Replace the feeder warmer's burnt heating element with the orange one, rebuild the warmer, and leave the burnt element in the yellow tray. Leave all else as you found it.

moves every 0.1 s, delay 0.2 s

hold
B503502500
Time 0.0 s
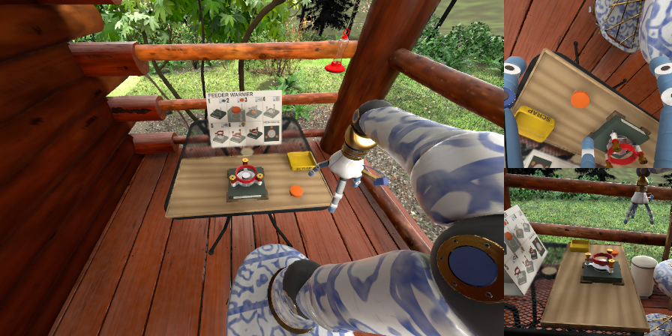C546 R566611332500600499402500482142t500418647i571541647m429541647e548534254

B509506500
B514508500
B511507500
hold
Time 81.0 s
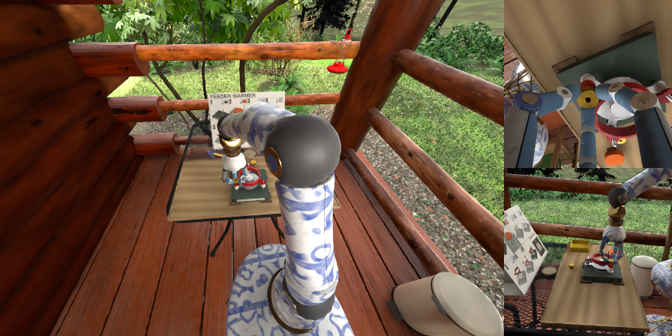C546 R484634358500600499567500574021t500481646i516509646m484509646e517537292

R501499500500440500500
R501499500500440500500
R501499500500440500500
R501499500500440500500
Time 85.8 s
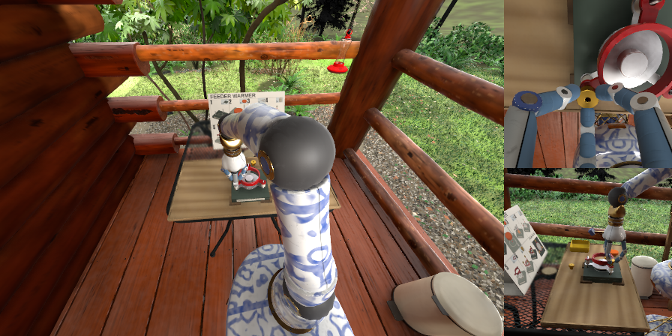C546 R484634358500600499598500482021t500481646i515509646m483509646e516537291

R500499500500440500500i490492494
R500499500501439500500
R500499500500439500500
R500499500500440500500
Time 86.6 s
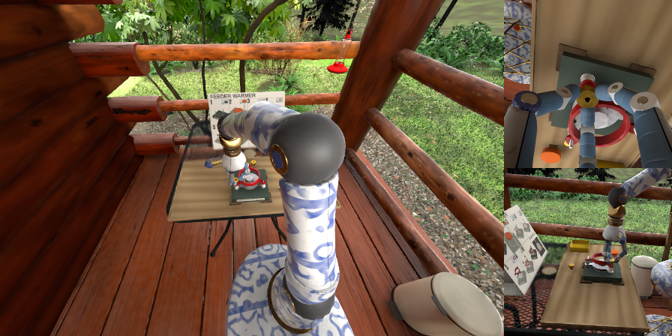C546 R484634358500600499507501600021t500481646i515509646m484509646e519537293

R500499500500440500500
R500499500500440500500
R501499500500439500500
R501499500500439500500
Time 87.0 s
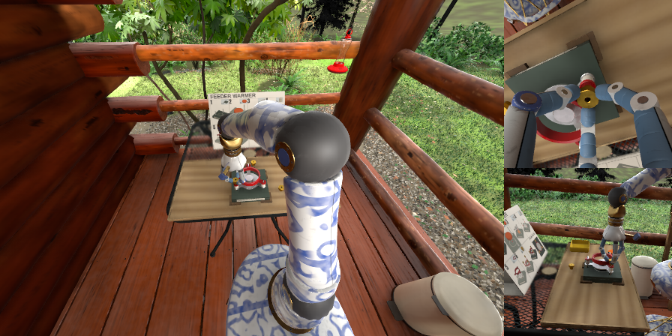C546 R484634358500600499426500568021t500481646i516509646m484509646e521537294

R501499500500440500500
R500499500500440500500
R500499500500440500500
R501499500501440500500
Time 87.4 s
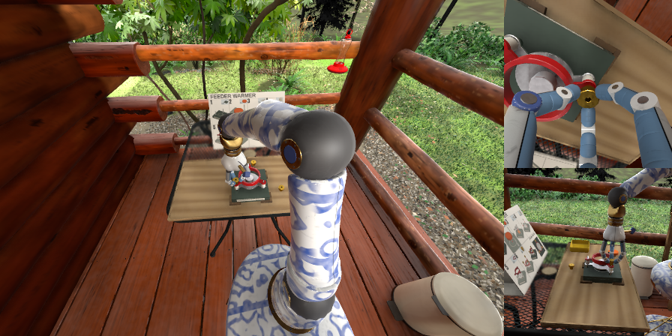C546 R484634358500600499401500484021t500482645i516509646m484510646e523538295

R501499500501439500500t500506498i492493496m509496496
R500499500500439500500t500502500i497498499m503498499
R500499500500448500500t500499500i501500500m499500500
R501499500500490500500t500499500i501501500
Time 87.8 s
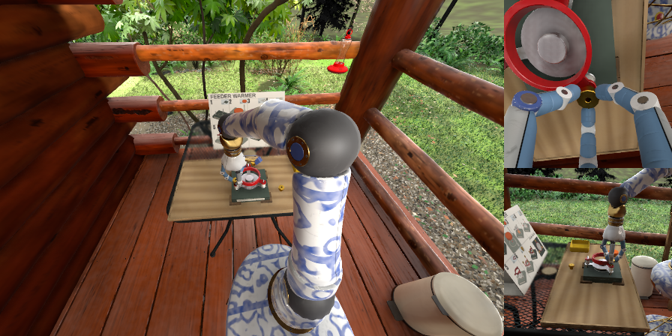C546 R484634358500600499451499413021t500481646i516509646m484510646e525538297

R501499500500534500500t500498499i502500499m499501499
R500499500500556500500t500498500i502501500
R500499499500560500500m499501500
R500499500500560500500
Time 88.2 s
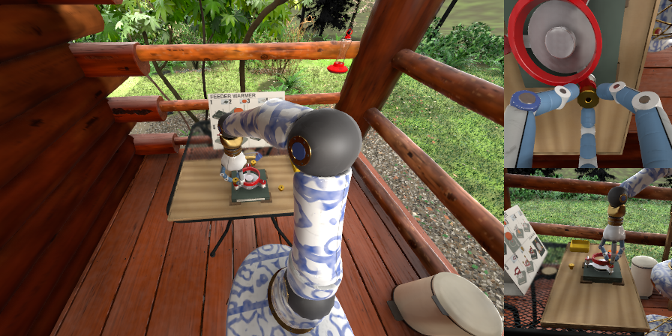C546 R484633358500600499438499421026t500479646i518510646m482511646e525538296

R500499500500561500500
R500500500500561500500i501500500
R500500500499560500500t500499500i502501500m499500500
R500500500499560500500
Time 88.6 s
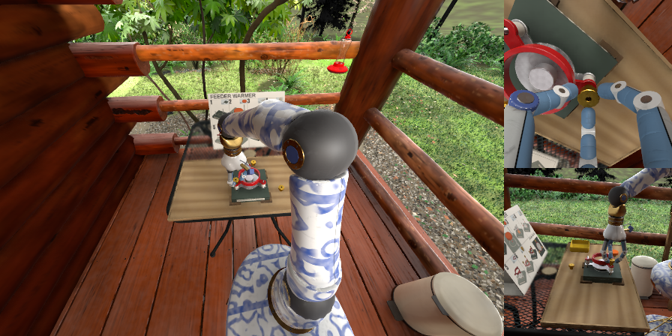C546 R484633358500600500400500499028t500478646i519511646m481512646e523537295

R500500500500560500500t500498500
R500500500500560500500m499500500
R500500500500560500500
R500500500500560500500
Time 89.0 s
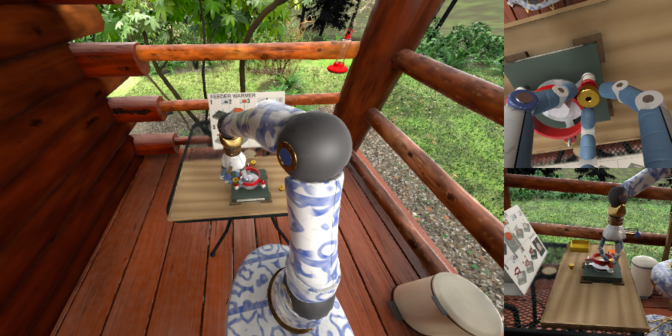C546 R484633358500600499437501578031t500477646i520512646m480511646e521537294

R500499500500561500500
R500499500500561500500
R500500500500560500500
R500500500500560500500
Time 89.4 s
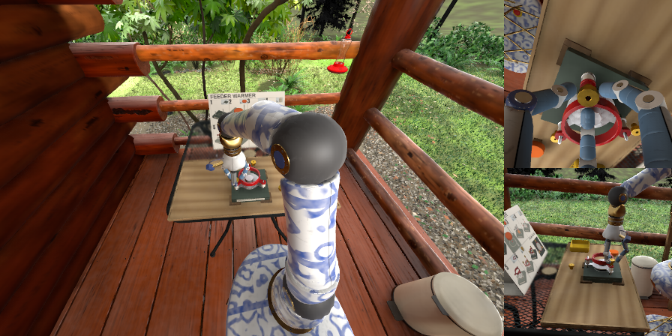C546 R484633358500600499511501599031t500476646i520512646m480511646e519537293

R500500500500560500500
R500500499500560500500
R500500499500560500500
R500500500500560500500
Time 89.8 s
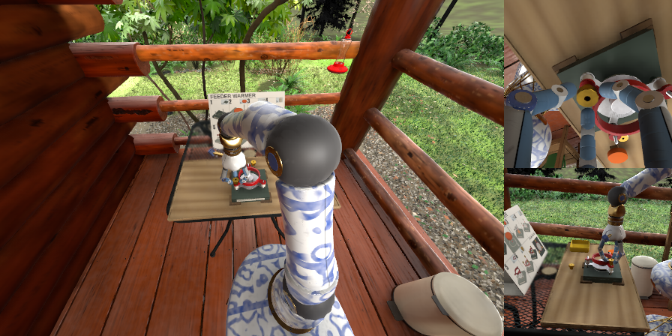C546 R484633358500600499590500544031t500476646i520512647m480511646e517537292

R500501500500560500500t500501500i498499500m502499500
R500501500500561500500t500504500i496498500m504498500
R500501500500557500500
R500500500500535500500i496497500m504498500
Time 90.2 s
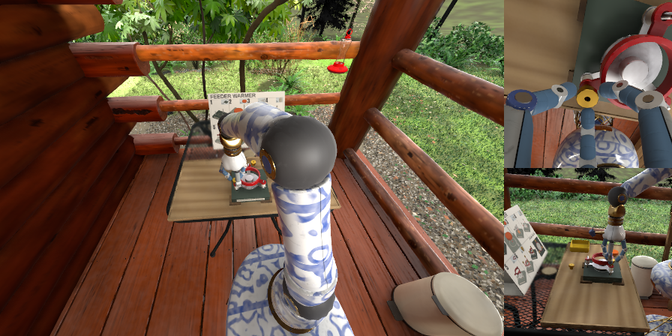C546 R484634358500600499595500468030t500477646i520512647m480511646e516537291

R500500500500513500500t500504500i496497500m504498500
Rt500499500i499500499m499500500
Rt500503499i495498498m504497498
R500500500500495500500t500506497i490495495m509494495
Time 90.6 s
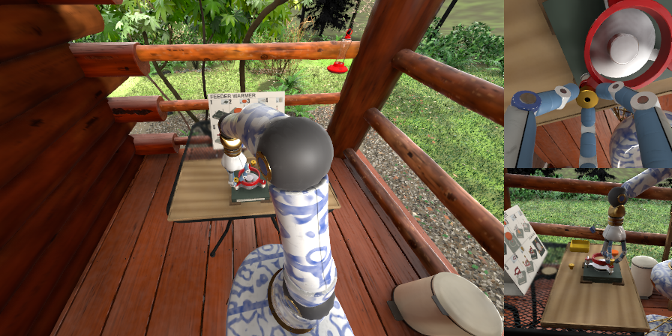C546 R484634358500600499572500431023t500480646i517509647m483510647e514538291

R500500500500474500500t500509496i487493493m512492493
R500499500501452500500i488493494
R499499500501442500500i489493494m511494494
R499499500500440500500
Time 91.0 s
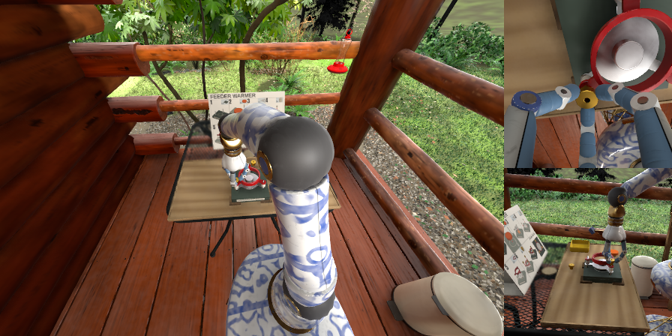C546 R484634358500600499587500452021t500481646i515510646m484509646e515538291

R500499500500440500500
R500499499500440500500
R500499499500439500500
R500499499500439500500
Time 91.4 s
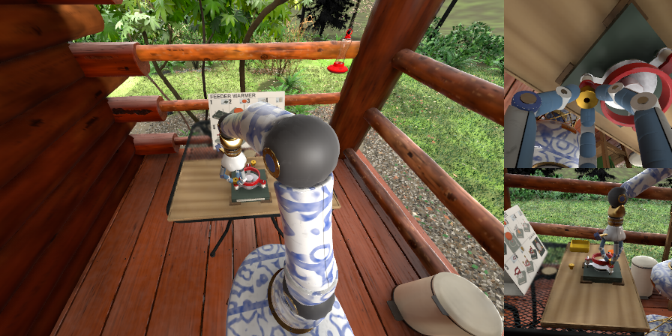C546 R484634358500600499593500537021t500481646i515510646m484509646e517537292

R500499499500440500500
R500499499500440500500
R501499499500440500500
R501499499500439500500i490492494m511494495
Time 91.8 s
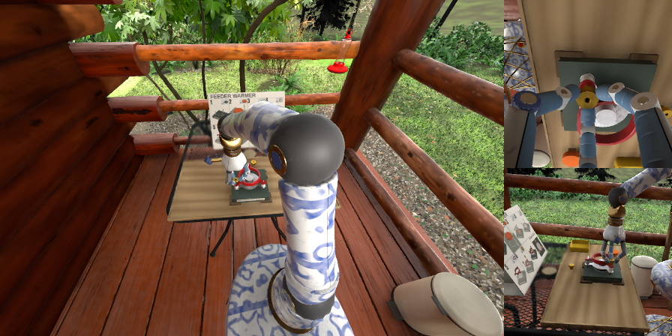C546 R484634358500600499529501596021t500481645i515510646m484509646e519537293

R501499499500439500500
R501499500500440500500
R501499500500440499500
R501499500500440499500
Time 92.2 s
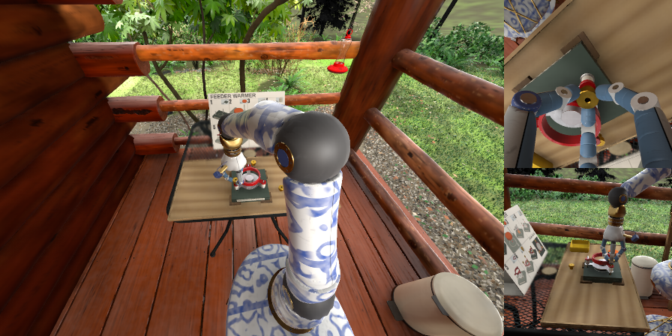C546 R484634358499600499443500582021t500481645i516510646m484509646e521537294

R501499500500440500500
R501499500500439500500
R501499500500439500500
R501499500500440500500
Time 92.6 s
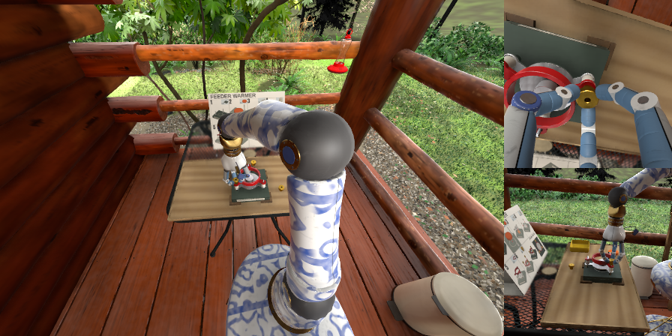C546 R484634358500600499400500507021t500481645i516509646m485509646e523538295

R501499500500440500500
R501499500501440500500
R500499500501439500500
R500499500500439500500
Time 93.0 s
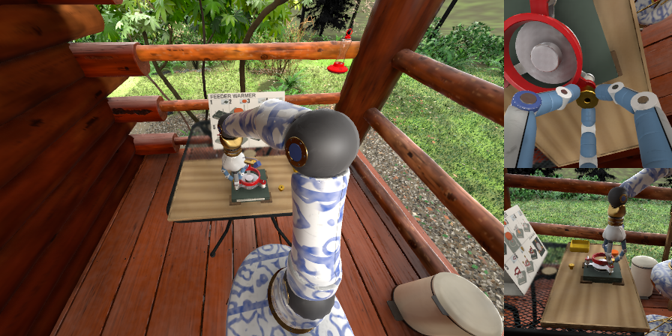C546 R484634358500600499433499426021t500481645i516509646m485510646e525538296

R500499501500440500500m510492495
R500498500500444500500e502500501
R500498500500465500500
R500499500500487500500
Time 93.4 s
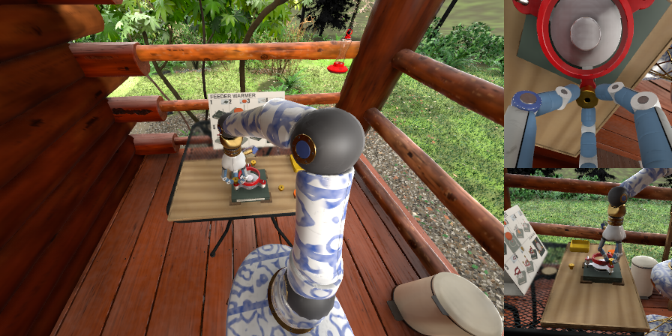C546 R484633358500600499525499403021t500481646i516509646m485509646e527538298

hold
hold
R500491500500504500500
R499482500500511500500
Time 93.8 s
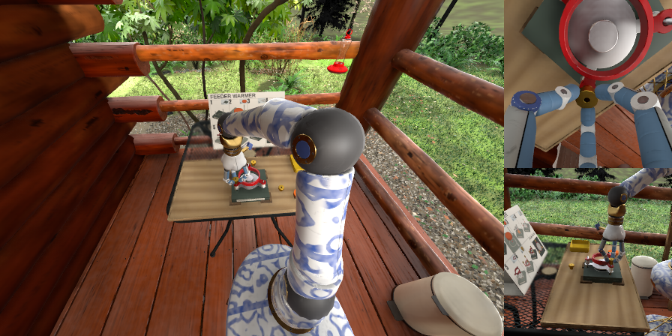C546 R484633358500600499536499407021t500481646i516509646m485509646e527538298

R493479500501528500500
R486483500500544500500
R481491499499552500500
R477498499500553500500
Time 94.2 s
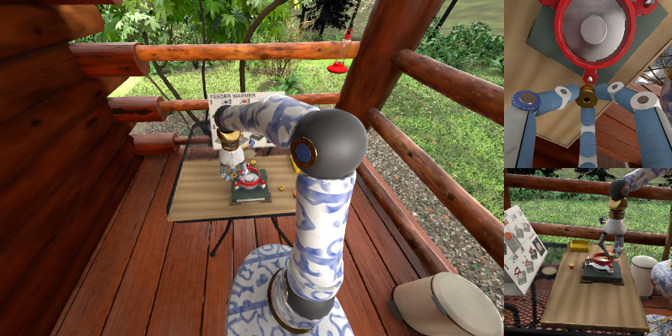C546 R481626358500600499498499400021t500480646i516508646m485509646e526537295

R476504499500554500500
R477509499500554500500
R481515500500554501500
R484518499500554501500
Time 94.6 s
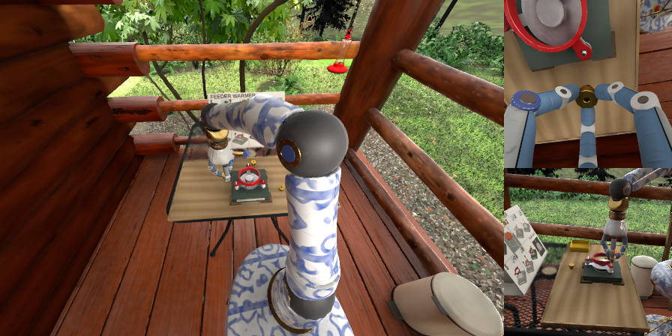C546 R472626358500600499434500425021t500480646i516508646m485509646e522538297

R487521499500554501500
R489522500500553500500i490494495
R493524500499553500500
R495524500500554500500
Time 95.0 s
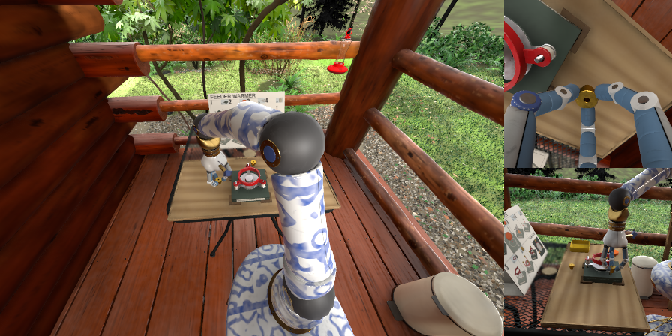C546 R465636358500600499400500505021t500480646i516508646m485509646e514542301

R497524499500554500500
R497524499500552501500
R499523500500545501500m509492494
R500520500500535500500
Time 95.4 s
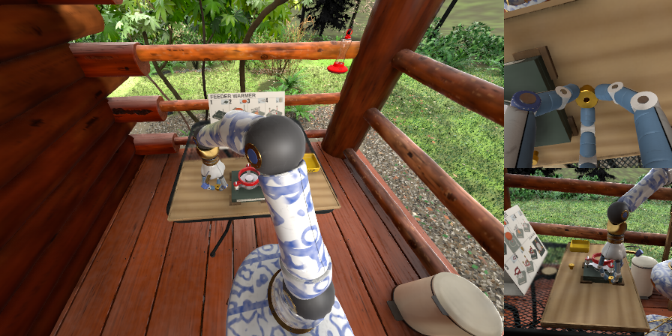C546 R463647357500600499433501574021t500480646i516509646m485509646e509544303

R500514500500520500500
R500508500
R500503500
R500501500
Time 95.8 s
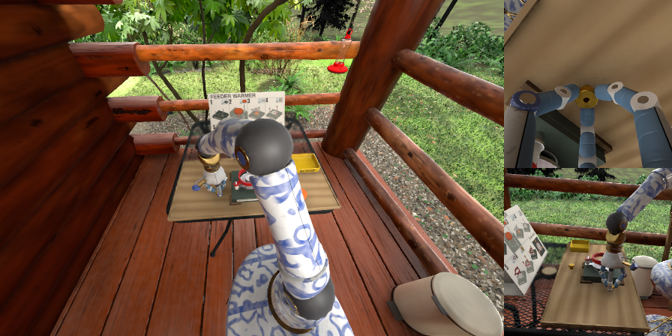C546 R463653357500600499462501592021t500480646i516508646m484508646e506546304

hold
hold
Rt500505498i495497498m505496498
Rt500501500i499500500m501500500
Rt500499500i501500500m499500500
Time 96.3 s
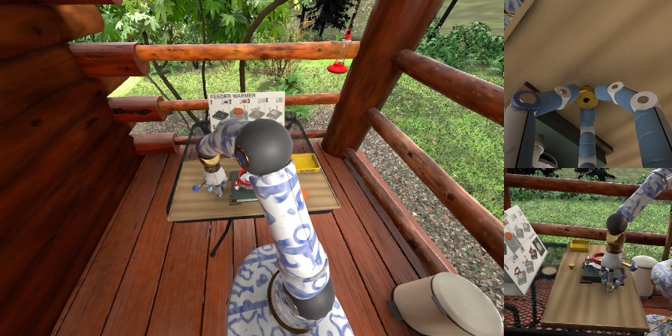C546 R463653357500600499461501592021t500480646i516508646m485508645e506546304

Rt500498500i501501500m499501500
Rt500497500i502501500m498501500
Ri502501500m498501500
Rt500498500
Ri503502500m497501500
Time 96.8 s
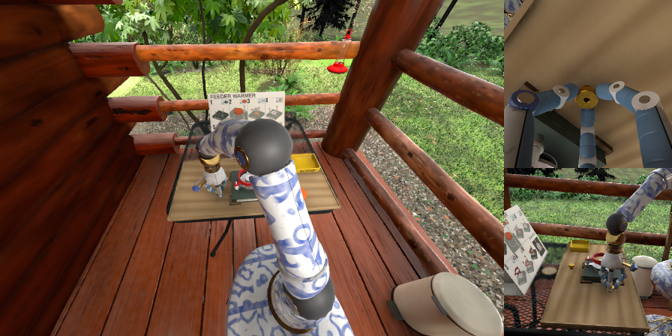C546 R463654357500600499461501592026t500477646i518510646m482510646e506546304

Rm497502500
hold
R500495500t500499500
R500487500i501501500
R501477500500502500500t500493500i506503500m494504500
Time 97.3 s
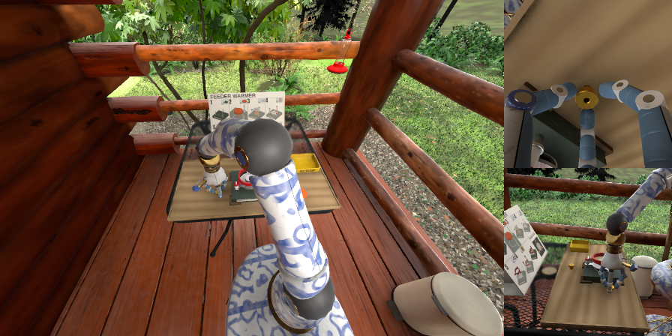C546 R463654357500600499461501592032t500476646i521512646m479511646e506546304

R503466500500505500500t500488500i510506500m490506500
R507462502500507500500t500484500i514508500m486509500
R514462504500508499500t500483500i516510500m484509500
R523471507500508499500t500482500i517510500m483510500
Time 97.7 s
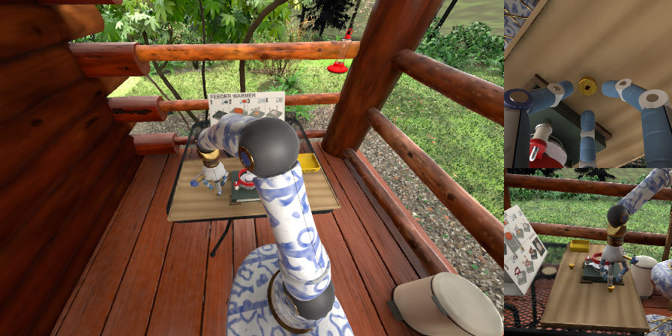C546 R464642358499600499465500594047t500467646i527515646m473516646e509542299

R531484510500508500500t500482500i517510500m483510500
R538495512499508500500t500483500i516509500m484509500
R543499514499509500500
R544500513500509499500
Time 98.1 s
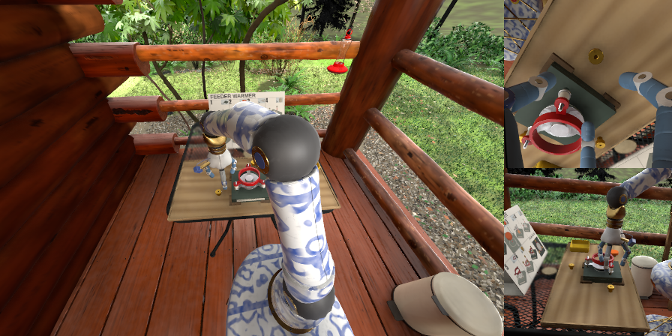C546 R473632360500600500475500597086t500448646i544525647m456525646e514540296

R541500512500508499500
R533500510500507499500
R524500508500505500500
R514500504500503500500
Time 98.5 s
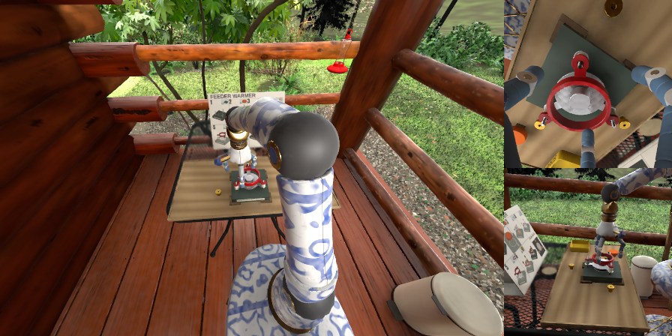C546 R491632366500600499488501599109t500437646i554531647m446531646e519539296

hold
hold
hold
R500506500501499499500
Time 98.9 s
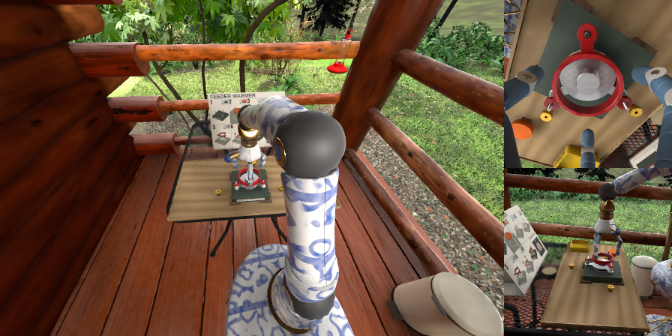C546 R498632368499600499493501600109t500437646i554531647m446531646e521538296

R500513500501498499500
R499515500
R500512500t500508500i498499500m503498500
R500507500t500510500i493496500m508495500
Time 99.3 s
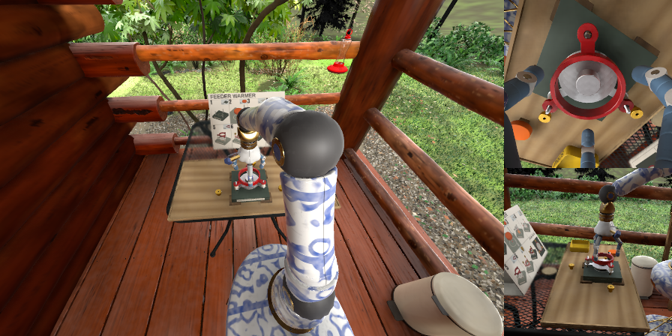C546 R498636368500600500491500600109t500437646i554531647m446531646e520539298

R500503500501500500500t500511500i490494500m511494500
Rt500508500i490494500m510494500
R500500500t500494500i496497500m505497500
Rt500496500i497498500
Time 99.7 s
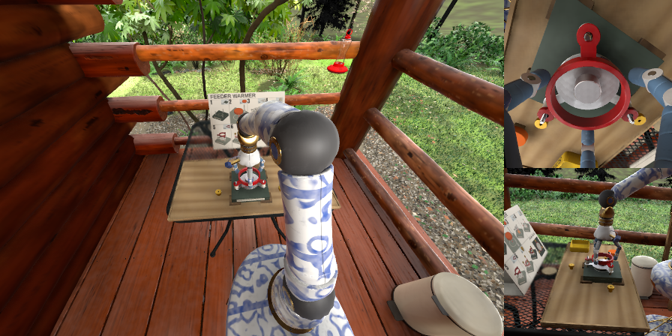C546 R498638368501600500491500600095t500446646i549528647m452528646e520539298

Rt500502501i491495500m510495500
R500498500t500510500i485492499m515492499
R500490500t500510500i484492499m516492499
R500481499
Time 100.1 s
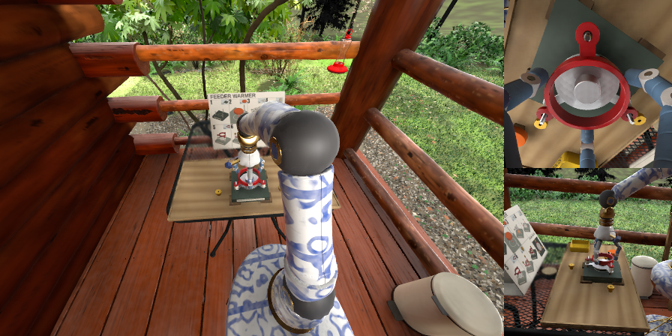C546 R498638368501600500491500600092t500444647i547526647m454525646e520539298

R498475499
R493475498
R478483494
R463492490
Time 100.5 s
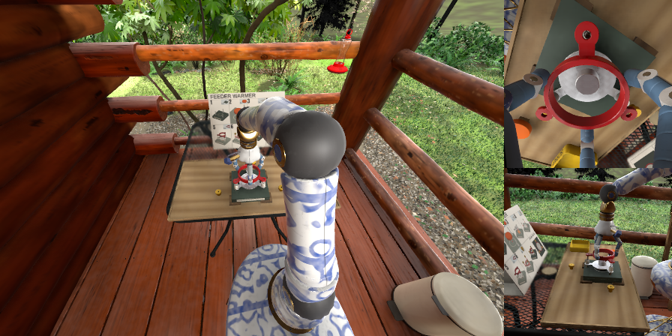C546 R497632368500600501491499600091t500444647i547526647m455525647e521538296

R452499488
R447502487
R445504486
R446507486
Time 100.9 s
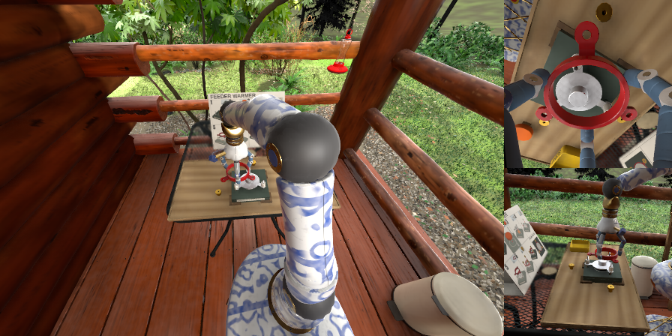C546 R480627364501600501491499600091t500444647i547526647m455525647e515539295

R447511486
R447514487
R449519487
R453526488
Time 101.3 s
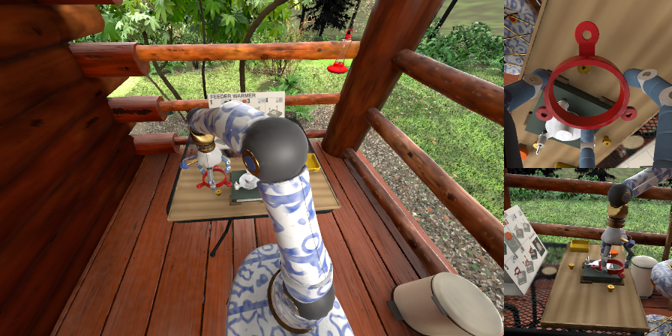C546 R457631358502600500491500600091t500444647i547526647m455525647e505543299

R462535491
R471541493
R484538496
R494531499
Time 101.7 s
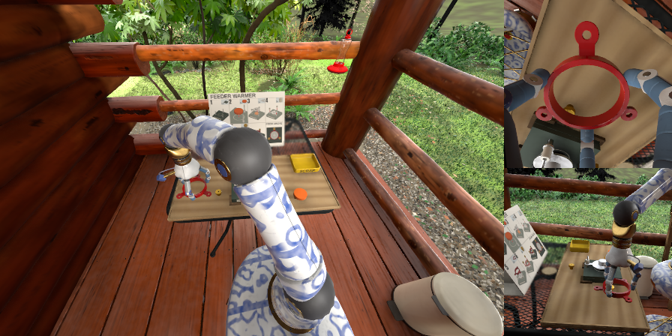C546 R440641353502600500491500600091t500444647i547525647m455525647e496549302

R500520500
R501510500
R501504500
hold
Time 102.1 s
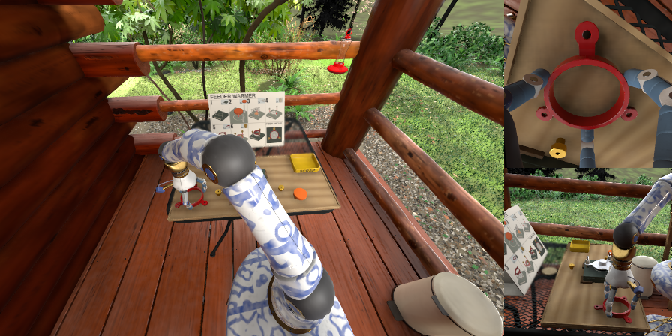C546 R436655352501600500491500600091t500444647i547525647m455525647e490554305

hold
R500500500
hold
hold
hold
R500500500
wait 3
Rt500506500i489495499m511496499
Rt500502500i497499500m503499500
Rt500499500i501500500m499500500
Rt500499500i501501500m499501500
Rt500498500i502501500m499501500
Rt500497500i502501500m498501500
Rt500494500i505503500m493504500
Rt500496500i504503500m494504500
Rt500499500i503503500
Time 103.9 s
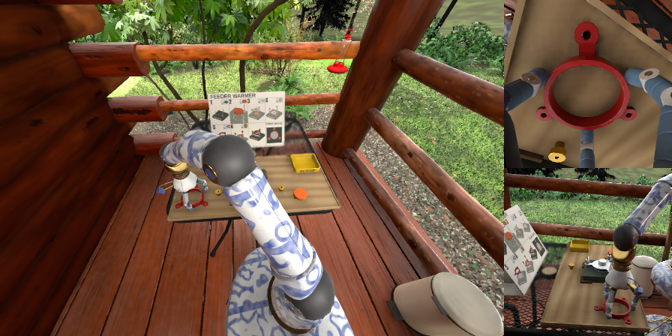C546 R436656352501600501491499600097t500441647i549527647m452526647e490554305

Rm499502500
R500498500
R501490500
R502481500500499500500t500505500i497499500m503499500
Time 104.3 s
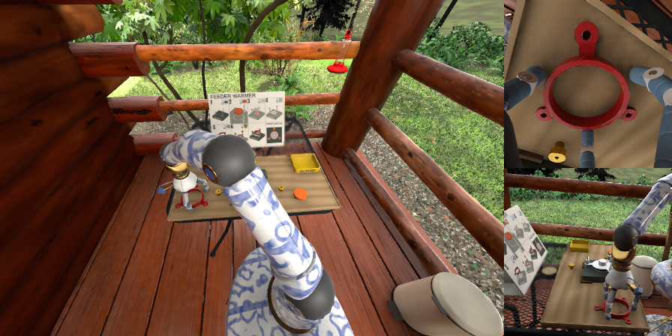C546 R436656352501600501491499600106t500439647i553530647m447530647e490555305

R507470501500495500500t500511500i492496500m508496500
R515464502500492500500t500512500i490494500m510494500
R528467504500490500500t500509500i490494500m510494500
R540476506499489500500i490494500m510494500
